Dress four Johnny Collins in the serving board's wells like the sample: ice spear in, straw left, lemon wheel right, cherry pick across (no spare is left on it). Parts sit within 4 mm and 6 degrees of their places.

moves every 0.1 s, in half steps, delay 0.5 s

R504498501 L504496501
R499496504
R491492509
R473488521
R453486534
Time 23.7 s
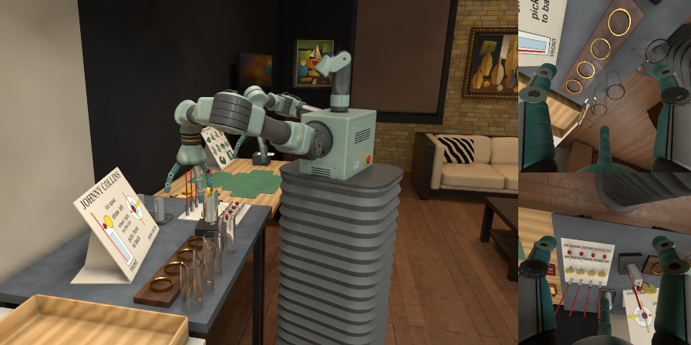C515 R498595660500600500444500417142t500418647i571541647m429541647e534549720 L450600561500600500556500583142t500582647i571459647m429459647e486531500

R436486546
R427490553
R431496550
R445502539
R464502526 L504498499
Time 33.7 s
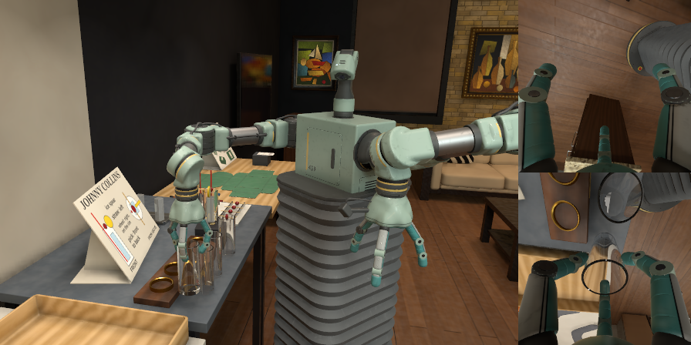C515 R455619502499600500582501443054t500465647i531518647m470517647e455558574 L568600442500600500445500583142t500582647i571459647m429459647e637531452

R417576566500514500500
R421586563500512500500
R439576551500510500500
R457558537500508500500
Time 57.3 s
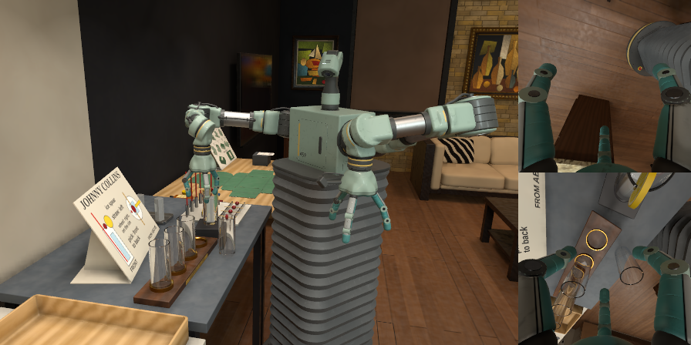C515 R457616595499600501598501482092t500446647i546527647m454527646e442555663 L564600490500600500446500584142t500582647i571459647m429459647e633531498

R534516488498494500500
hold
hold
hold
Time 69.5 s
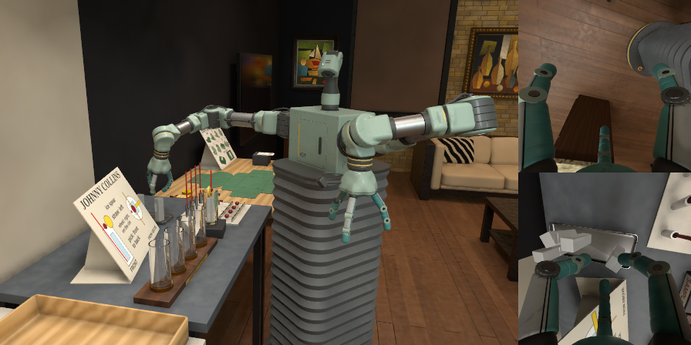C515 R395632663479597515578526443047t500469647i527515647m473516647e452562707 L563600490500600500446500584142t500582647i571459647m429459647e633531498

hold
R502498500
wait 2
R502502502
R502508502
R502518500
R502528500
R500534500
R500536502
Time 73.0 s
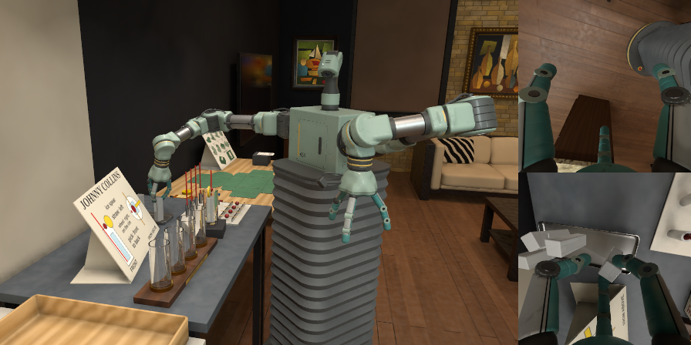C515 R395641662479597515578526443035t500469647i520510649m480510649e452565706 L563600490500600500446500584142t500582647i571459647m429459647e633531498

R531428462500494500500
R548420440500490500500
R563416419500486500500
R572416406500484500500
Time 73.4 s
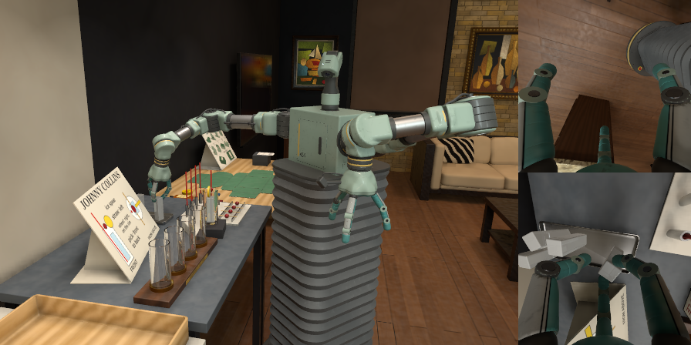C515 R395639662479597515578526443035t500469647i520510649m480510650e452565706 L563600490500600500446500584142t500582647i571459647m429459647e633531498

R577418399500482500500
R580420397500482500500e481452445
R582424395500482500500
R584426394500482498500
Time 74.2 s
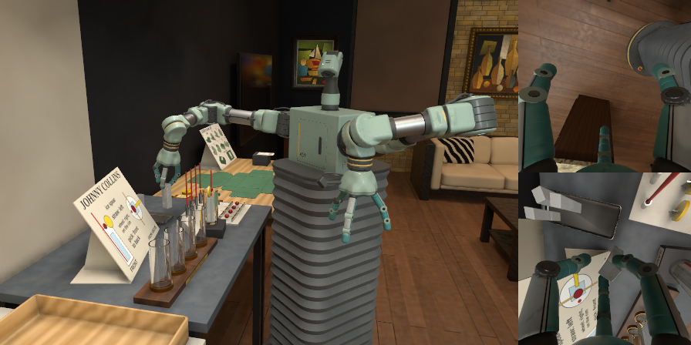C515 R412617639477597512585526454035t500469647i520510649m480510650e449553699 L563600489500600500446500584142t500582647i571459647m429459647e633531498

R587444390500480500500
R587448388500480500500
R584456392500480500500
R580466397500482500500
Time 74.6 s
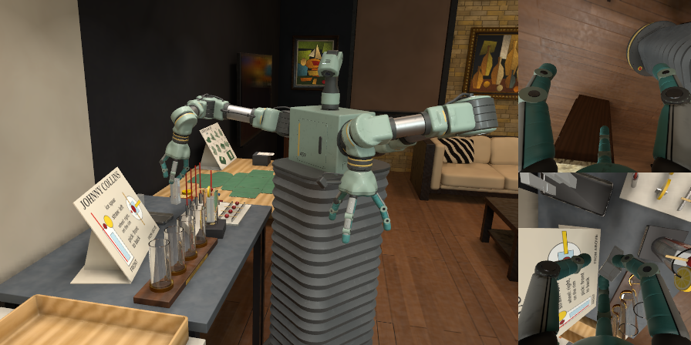C515 R424607623476597510589526463035t500469647i520510649m480510650e446547687 L563600489500600500446500584142t500582647i571459647m429459647e633531498

R567476416500486498500
R550486438500488498500
R531492464
R516496484498496500500
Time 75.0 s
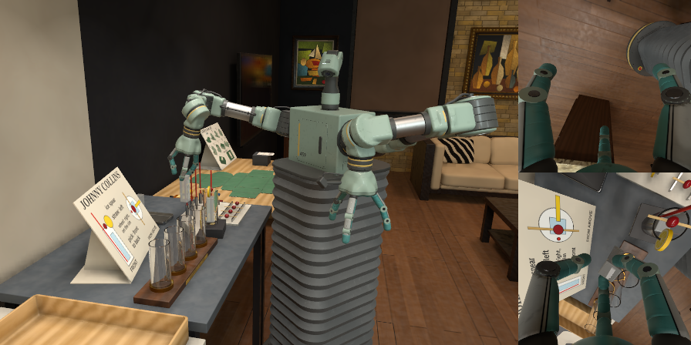C515 R436599606475596508592526472035t500469647i520510649m480510650e445541671 L564600489500600500446500584142t500582647i571459647m429459647e633531498

hold
hold
hold
hold
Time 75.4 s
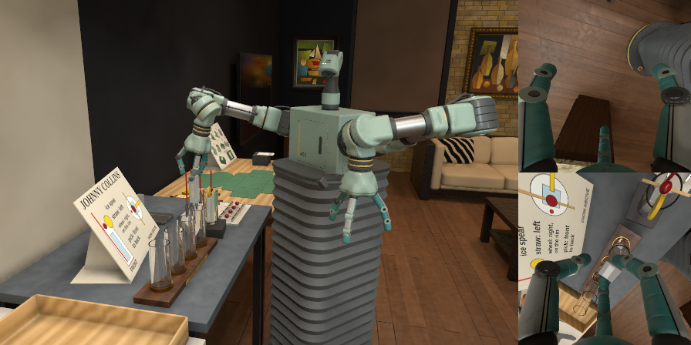C515 R445597594475597507594526479035t500469647i520510649m480510650e445539659 L564600489500600500446500584142t500582647i571459647m429459647e633531498

hold
hold
hold
hold
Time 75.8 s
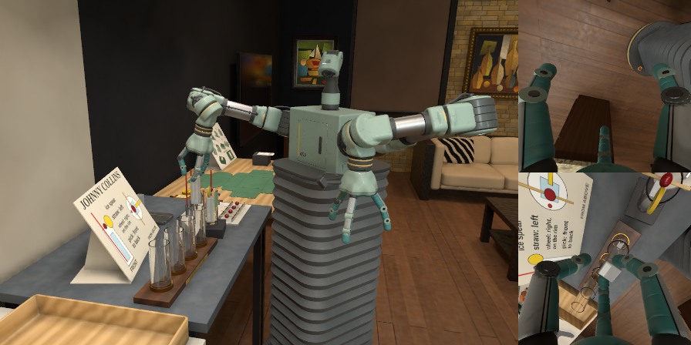C515 R446597593475597506594526479035t500469647i520510649m480510650e445539659 L564600489500600500446500584142t500582647i571459647m429459647e633531498

hold
R499498506
hold
R499498506
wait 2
R501504504
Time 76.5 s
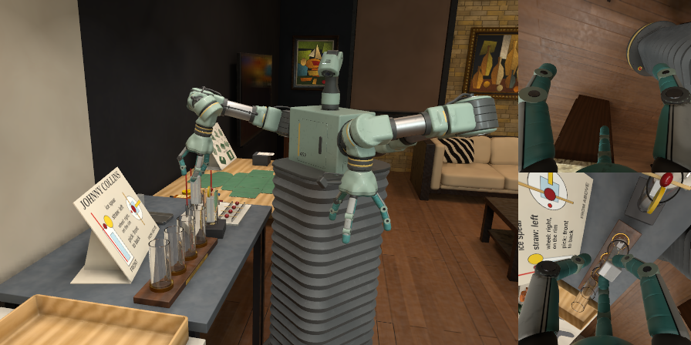C515 R446597593475597506594526479035t500469647i520510649m480510650e445539659 L564600489500600500446500584142t500582647i571459647m429459647e633531498

R503512504500498502500
R503532504
R503550504499496504500
R503572504
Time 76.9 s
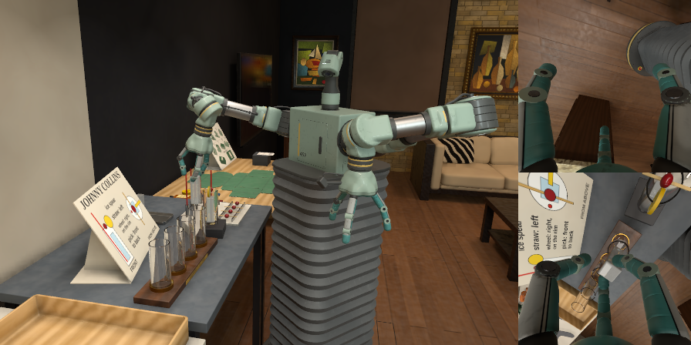C515 R445597593475597506594526479035t500469647i520510649m480510650e445539659 L564600489500600500446500584142t500582647i571459647m429459647e633531498

R503584504
R501588504
R501586504
R501574504
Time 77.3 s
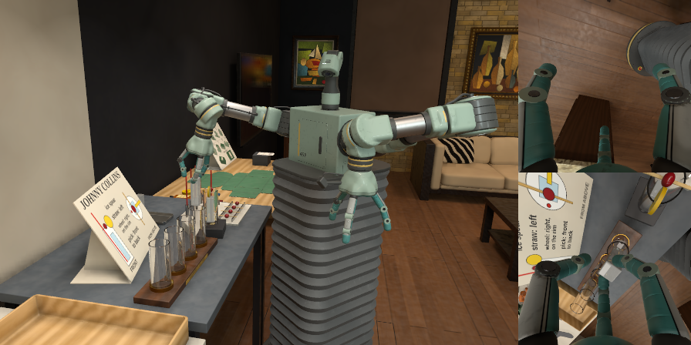C515 R446601593474596506594527480035t500469647i520510649m480510650e445541659 L564600489500600500446500584142t500582647i571459647m429459647e633531498

R501560504
R501540504
R502526502
hold
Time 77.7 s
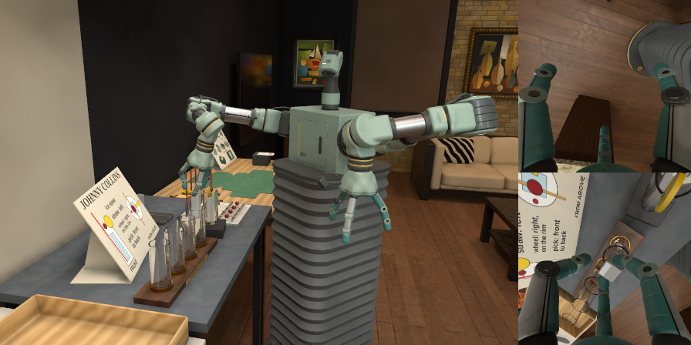C515 R446613594473596505594528481035t500469647i520510649m480510650e443549658 L564600489500600500446500584142t500582647i571459647m429459647e633531498

hold
hold
hold
hold
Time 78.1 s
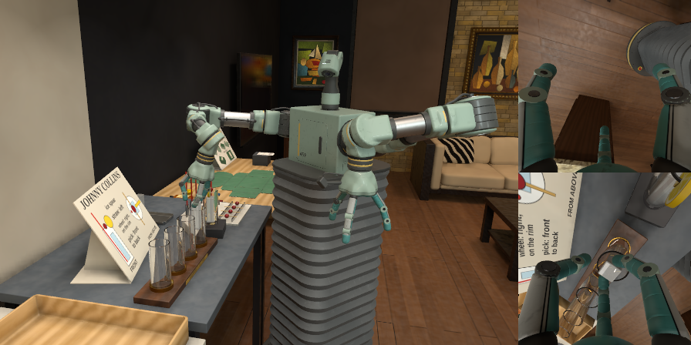C515 R446621594473596505594528481035t500469647i520510649m480510650e443555658 L564600489500600500446500584142t500582647i571459647m429459647e633531498

Ri504502499m496502499
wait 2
Ri504503500m496503500
Ri504503499m497503499
Ri503503499m497503499
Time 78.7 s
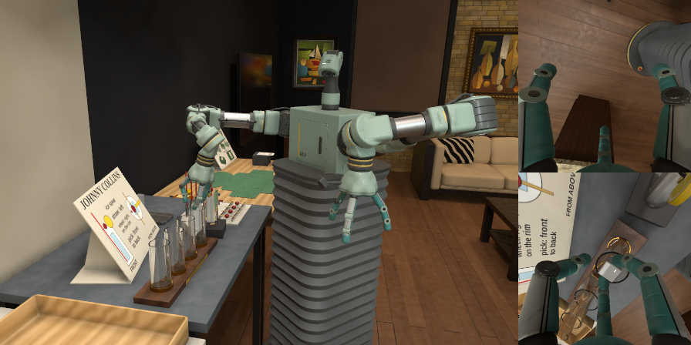C515 R446622593473596505594528481035t500469647i520510649m480510650e443556658 L564600489500600500446500584142t500582647i571459647m429459647e633531498

Ri503503499m497503499
Ri503503500m497503499
Ri503502500m497502499
hold
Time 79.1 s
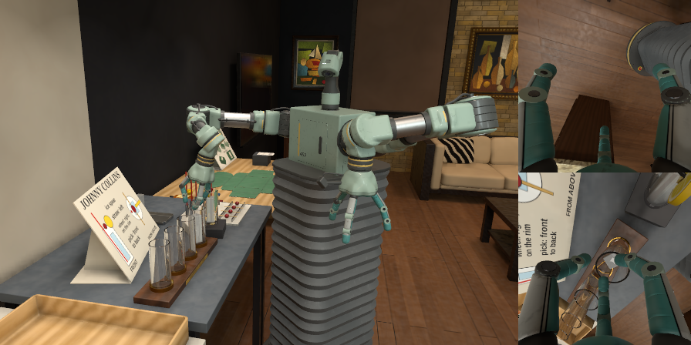C515 R446622593473596505594528481042t500469647i524513648m475512649e443555658 L564600489500600500446500584142t500582647i571459647m429459647e633531498

hold
hold
R501492504498500498500t500495500i502501500m498502500
R501486504499500496500t500487500i509506500m491506500
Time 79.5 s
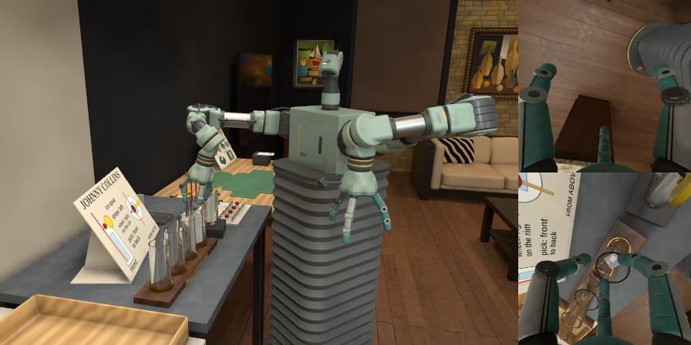C515 R446622593473596505594528481049t500468647i528516647m472516647e443555658 L564600489500600500446500584142t500582647i571459647m429459647e633531498

R502478502498500488500t500479500i516510500m484510500
R504476502495502477500t500482500i516509500m485509500
R504480501494502467500
R506484501491502461500
R506490501493502463500
R506494503494502471500
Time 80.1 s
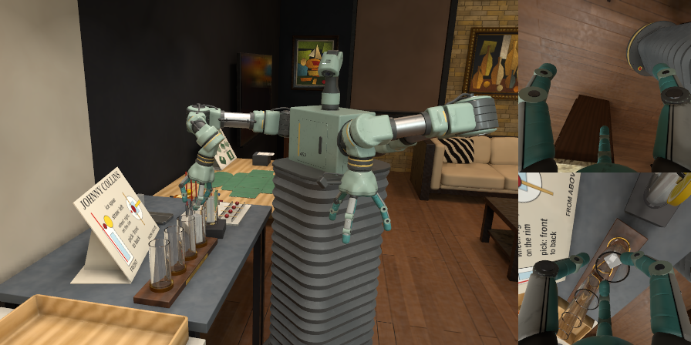C515 R446621593474596505595527481062t500461647i533519647m466520647e443555658 L564600489500600500446500584142t500582647i571459647m429459647e633531498

R504496502496502481500
hold
hold
hold
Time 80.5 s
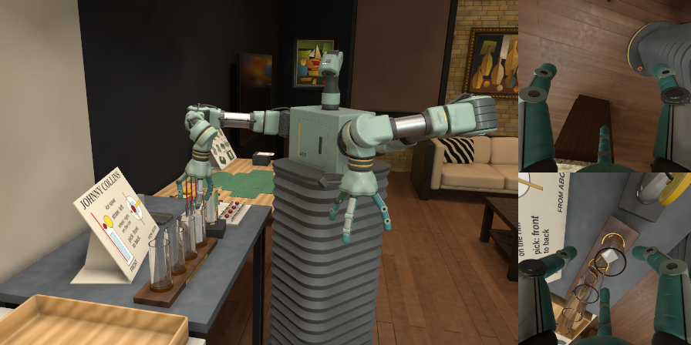C515 R447619593489599502597511479091t500446647i547527647m454527647e442557662 L564600489500600500446500584142t500582647i571459647m429459647e633531498

hold
R501504504t500504500i497498500m503498500
R502510502t500505500i496498500m504497500
R504522502
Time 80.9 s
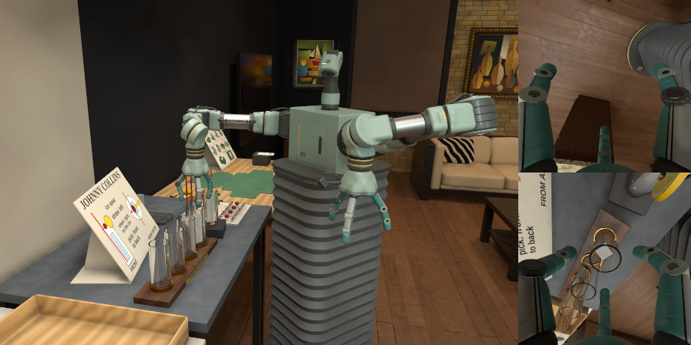C515 R448619593500600500598500478092t500446647i547527647m454527647e442558663 L564600489500600500446500584142t500582647i571459647m429459647e633531498

R504532501t500505500i496498500m504498500
R504542501t500505500i496498500m504498500
R504548501t500505500i496498500m504498500
R502548502t500505500i496498500m504497500
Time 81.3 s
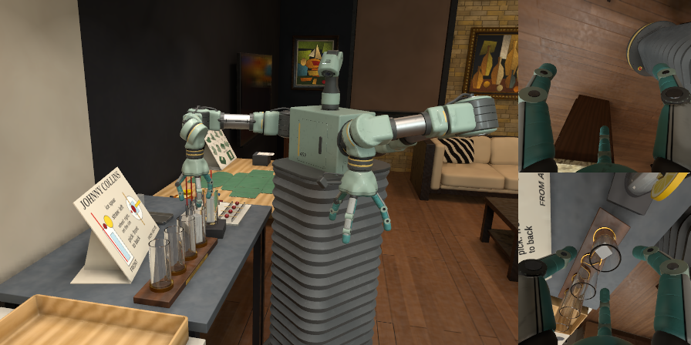C515 R448619593500600500598500478087t500449647i545526647m456526647e442559664 L564600489500600500446500584142t500582647i571459647m429459647e633531498

R501546504t500505500i496497500m504497500
R501536504t500505500i495497500m505497500
R502528502t500505500i495497500m505498500
R502516502t500505500i495497500m505498500
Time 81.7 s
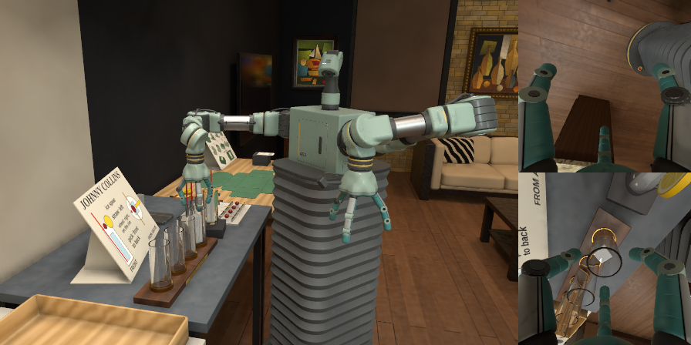C515 R448625593500600500598500478077t500454647i541524647m460523647e442562663 L564600489500600500446500584142t500582647i571459647m429459647e633531498

Rt500506500i495497500m505497500
Rt500503500i495497500m505497500
Rt500500499i495497500m505497500
Rt500503499i497498499m503498499
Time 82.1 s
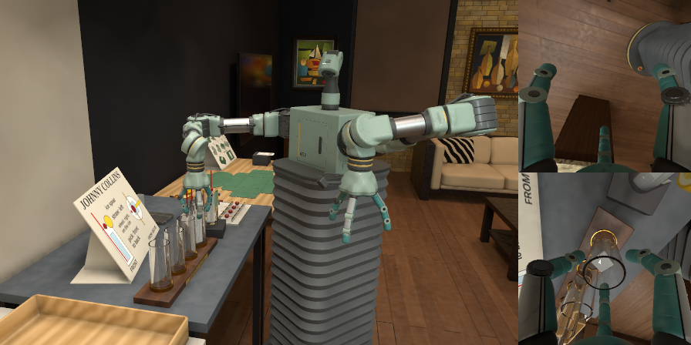C515 R448631593500600500598500478066t500460647i536521647m465520647e442566663 L564600489500600500446500584142t500582647i571459647m429459647e633531498

Rt500508498i492496497m507496497
Rt500513497i487493495m513493495
Rt500514496i485492495m514492495
hold
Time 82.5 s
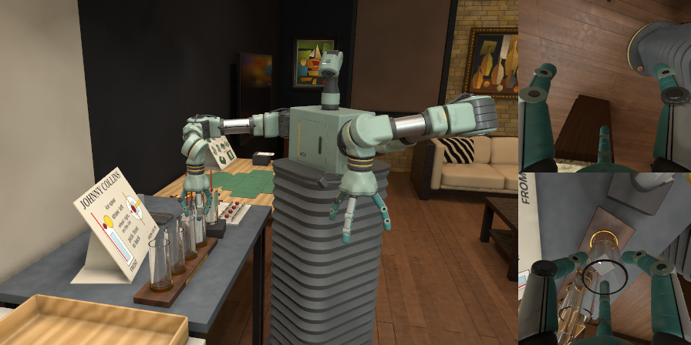C515 R449632593500600500598500478057t500463647i532518647m469517647e442567663 L564600489500600500446500584142t500582647i571459647m429459647e633531498

R502494502500496500500
R502492502500494500500t500512497
R502492502500482500500i486491495
R500492502500470500500
R500492502498458500500
R499494504498450500500
R499496504498448500500
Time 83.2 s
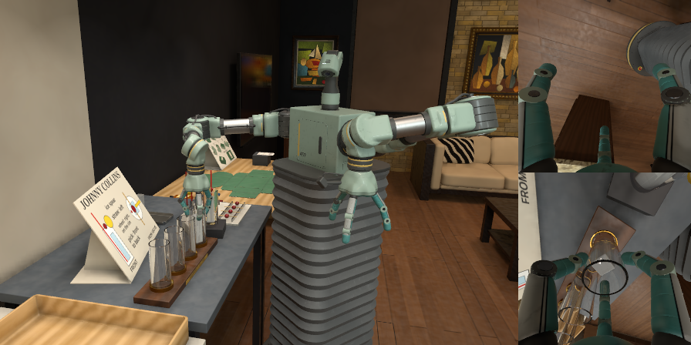C515 R448632593500600500598500480055t500465646i531518647m470518646e442567663 L564600489500600500446500584142t500582647i571459647m429459647e633531498

R501496504500452500500
R502500502500464500500
R502500502500476500500
hold
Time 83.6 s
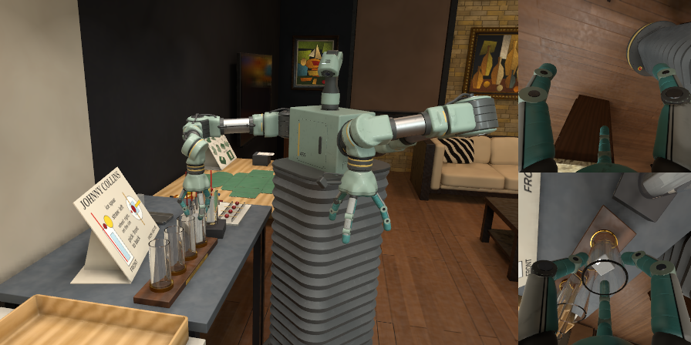C515 R448632592500600500600500497055t500465646i531518646m470518646e442566663 L564600489500600500446500584142t500582647i571459647m429459647e633531498

hold
hold
hold
hold
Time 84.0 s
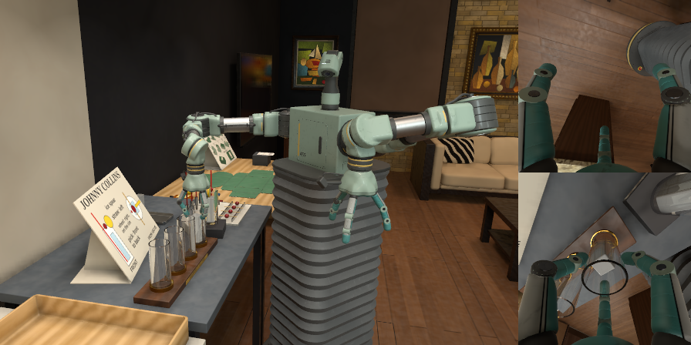C515 R448632593500600500598500519055t500465646i531518646m470518646e442564663 L564600489500600500446500584142t500582647i571459647m429459647e633531498

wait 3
R502496502
hold
hold
Rt500506499i493495498m507496498
Rt500501500i499500500m501500500
Rt500499500i501501500m499501500
R502496502t500497500i502501500m498501500
R502490502t500496500i503502500m497502500
R502482502t500492500i507504500m493504500
R502466502t500490500i508505500m491505500
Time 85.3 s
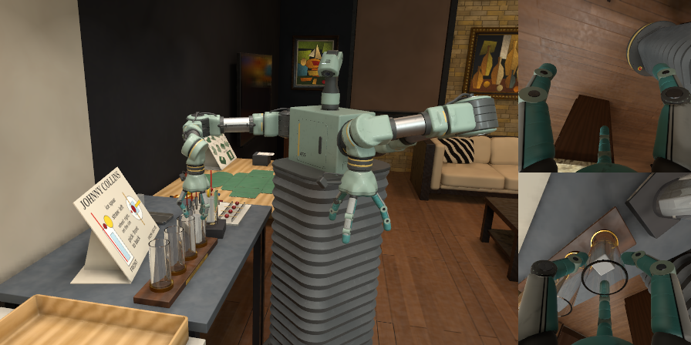C515 R448632592500600500598500521058t500463647i532519647m468518647e442564663 L564600489500600500446500584142t500582647i571459647m429459647e633531498

R499450504t500493500
R499438504t500496500
R501436504
R501444504
R501456504
hold
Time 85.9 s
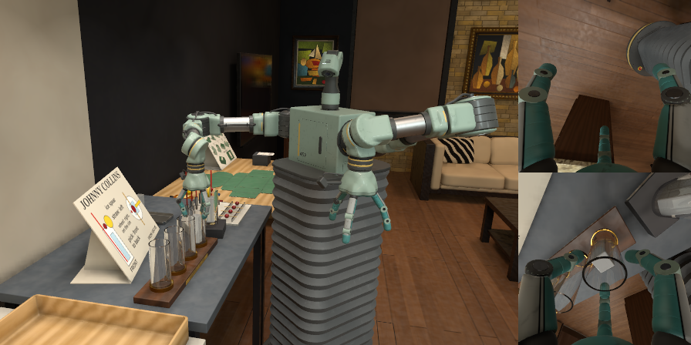C515 R448630592500600500598500521074t500454647i539523647m462522647e442562663 L564600489500600500446500584142t500582647i571459647m429459647e633531498

hold
R500492502
hold
hold
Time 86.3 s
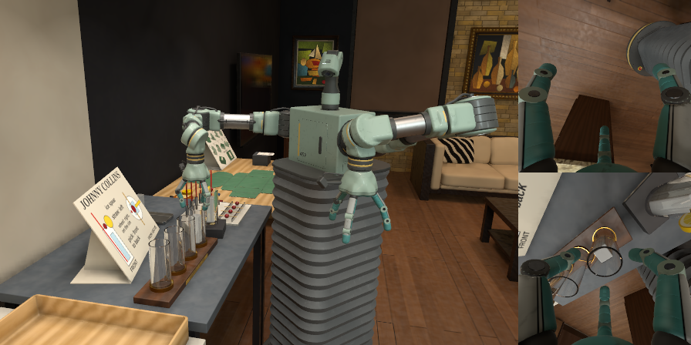C515 R448621592500600500598500521079t500452647i541524647m459524647e442557663 L564600489500600500446500584142t500582647i571459647m429459647e633531498

hold
R490496513500502502500t500504500i496498500m504498500
R478492527499504506500t500512500i490494500m510494500
R453488552499508510500t500512500i490494500m510494500
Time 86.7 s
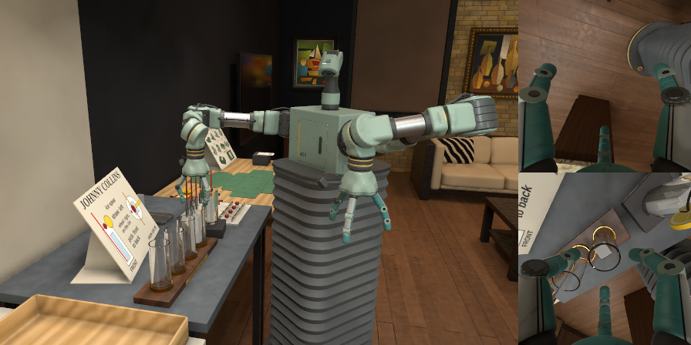C515 R448619593500600500598500521079t500452647i541524647m459524647e442556663 L564600489500600500446500584142t500582647i571459647m429459647e633531498

R432484576496510514500t500512500i490494500m510494500
R413484598496514518500t500503499i496497499m504498499
R402488608497514520500t500507498i491495498m509495498
R397496616497516522500t500502500i498499500m501499500
R395504616499516522500t500506499i494497499m506497499
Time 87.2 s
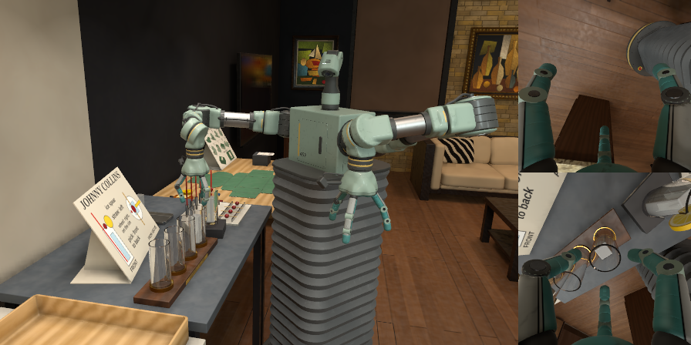C515 R447618594499600500598501520067t500459647i536521647m464521647e442555666 L564600489500600500446500584142t500582647i571459647m429459647e633531498

R394510618499516522500t500500501i501500501m499500501
R395512616499516522500
R395514616499516522500i502501501m498501501
R395518616499516522500
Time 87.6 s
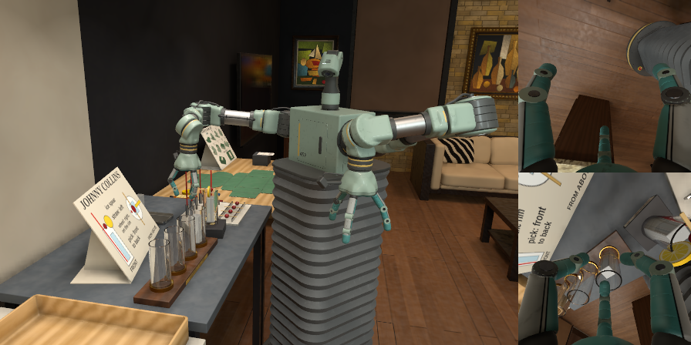C515 R434616607490600498599510513048t500468646i527516646m473516646e444554681 L564600489500600500446500584142t500582647i571459647m429459647e633531498

R395520616499516522500e524514564
R395522616501516522500
R395524616501516522500
R395528614501516522500
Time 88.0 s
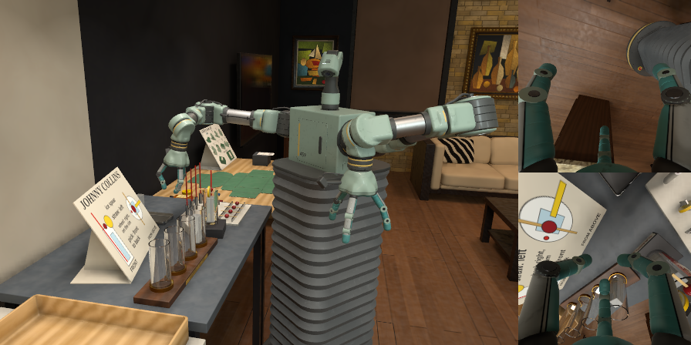C515 R418618624479598499598521505045t500469646i527515646m474515646e447555695 L564600489500600500446500584142t500582647i571459647m429459647e633531498

R397532614501516522500
R397536612501516522500
R402538608503516523500
R406538603503514521500
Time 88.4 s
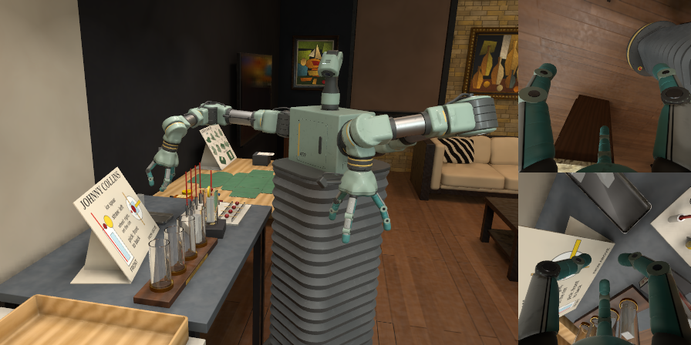C515 R401621641469595501595531497047t500469647i527516647m473516647e451558705 L563600490500600500446500584142t500582647i571459647m429459647e633531498

R425532583504512517500
R446524564502508512500
R469512538501506508500
R485504520
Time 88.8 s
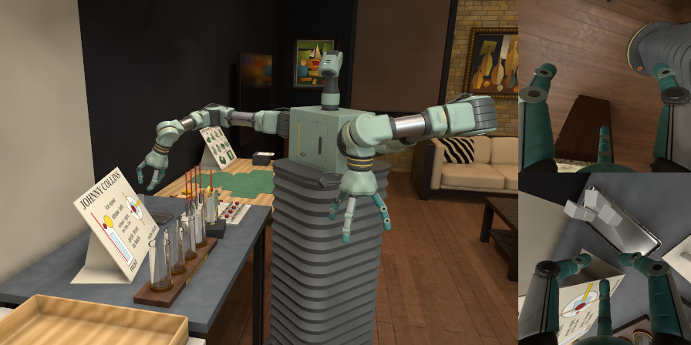C515 R385626658459591504591541490047t500469647i527516647m473516647e454562710 L563600490500600500446500584142t500582647i571459647m429459647e633531498

hold
hold
hold
hold
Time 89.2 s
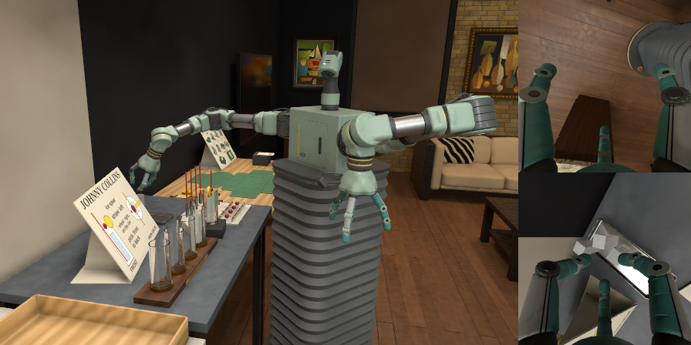C515 R374631670452587508586549485047t500469647i527516647m473516647e454565711 L563600490500600500446500584142t500582647i571459647m429459647e633531498

hold
hold
hold
hold
hold
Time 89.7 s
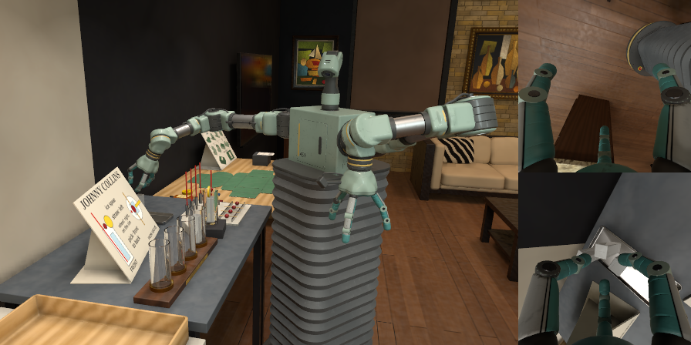C515 R372632672451587509585550484047t500469647i527516647m473516647e455565711 L563600490500600500446500584142t500582647i571459647m429459647e633531498

R502498498
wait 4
R502500500
R502506498
R502516498
R502526496
R502534498
R502538498
R502532498
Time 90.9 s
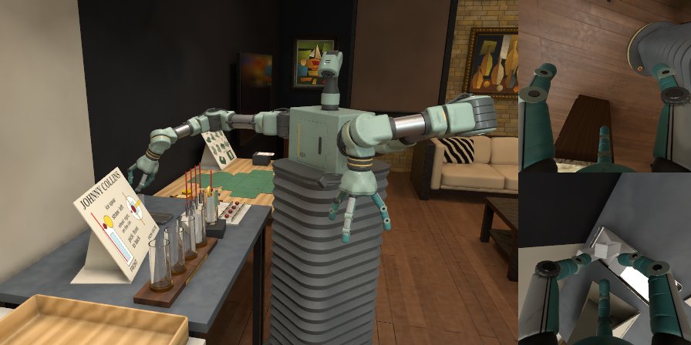C515 R372632672451587509585550484047t500469647i527516647m473516647e454566711 L563600490500600500446500584142t500582647i571459647m429459647e633531498

R504524501
hold
hold
hold
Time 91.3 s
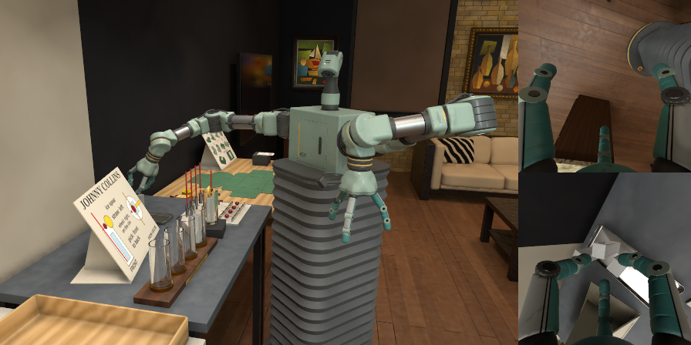C515 R372636671451587509585550484047t500469647i527516647m473516647e454568710 L563600490500600500446500584142t500582647i571459647m429459647e633531498

hold
R502498500i496498501m504498501
hold
hold
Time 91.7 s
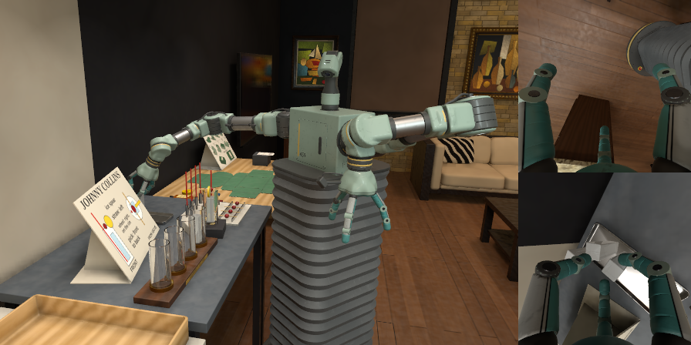C515 R372640671451587509585550484047t500469647i527516647m473516647e454569709 L563600490500600500446500584142t500582647i571459647m429459647e633531498

Ri496498501m504498501
Ri496498501m504498501
Ri496498501
Ri495497500m505497500
Ri494496499m505497499
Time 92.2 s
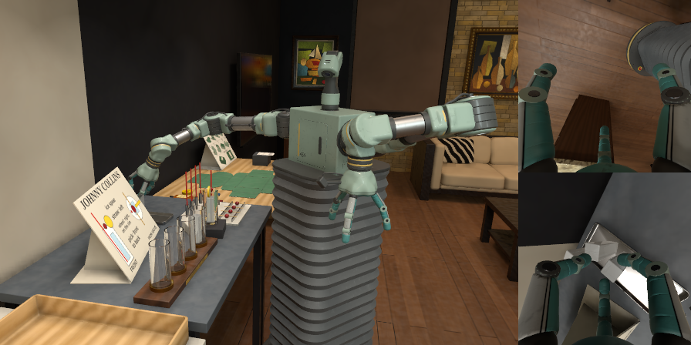C515 R372640671451587509585550484043t500469647i524514648m476514647e454569709 L563600490500600500446500584142t500582647i571459647m429459647e633531498

Ri494496498m505497499
Ri494497498m506497499
hold
Ri495500499
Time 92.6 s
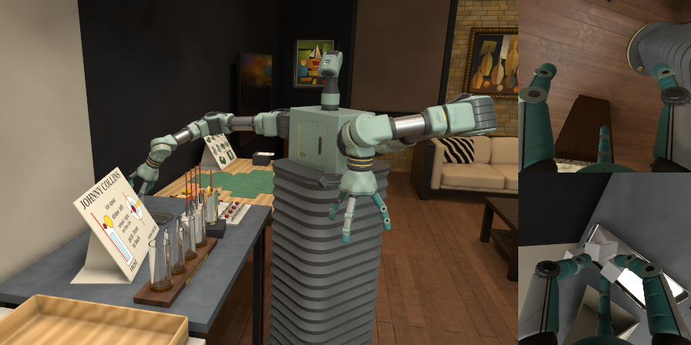C515 R372640671451587509585550484038t500469647i521512649m479512649e454569709 L563600490500600500446500584142t500582647i571459647m429459647e633531498

Rm506499498
hold
hold
R502488502
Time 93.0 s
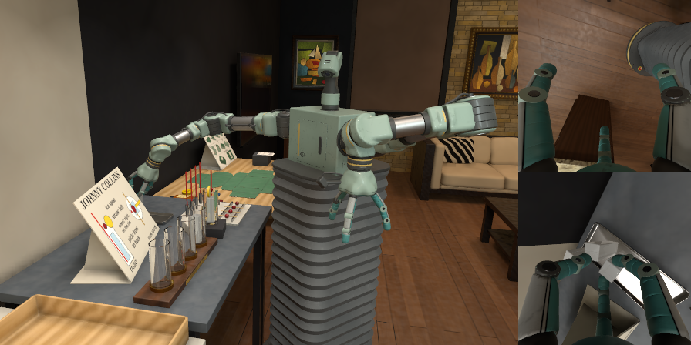C515 R372640671451587509585550484035t500469647i520510649m480510649e454569709 L563600490500600500446500584142t500582647i571459647m429459647e633531498

R502478502e500488500
R502452500e500476502
R504426501e499466504
R502394498
